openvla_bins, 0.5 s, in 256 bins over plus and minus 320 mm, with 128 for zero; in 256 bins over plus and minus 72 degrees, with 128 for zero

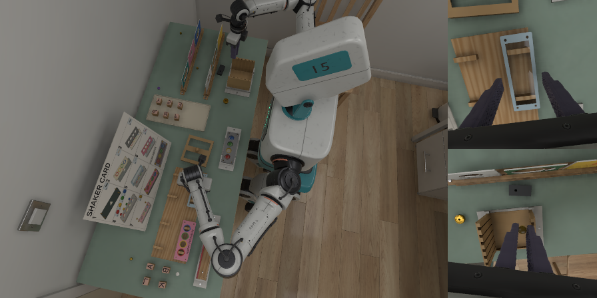R 52 -464 1268, -4 33 94, 43 -85 31, 14. L -118 175 1140, -4 33 94, 98 20 -3, 70. Base. Camera 1191, 3 -33 -94

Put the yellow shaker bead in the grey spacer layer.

125 181 117 128 128 128 25 128 128 128 128 128 128 139 128 128 128
